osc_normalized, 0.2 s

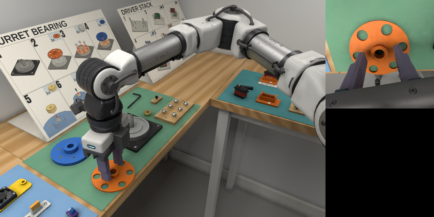R 648 152 26, 0 0 -100, 24 -97 0, 44. Base. Camera 311 434 453, 48 -69 -53, -82 -57 0

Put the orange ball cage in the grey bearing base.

[0.003, 0.000, -0.039, -0.009, -0.009, -0.001, 0.21, 0.000, 0.000, 0.000]
